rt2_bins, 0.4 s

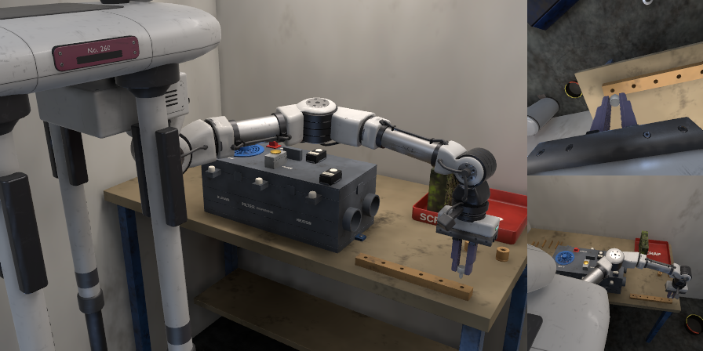R 588 -523 54, 0 0 -100, -8 100 0, 16. Base. Camera -447 -881 670, 70 61 -37, 65 -76 -2

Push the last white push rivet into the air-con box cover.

0 142 181 160 128 128 128 255 128 128 128
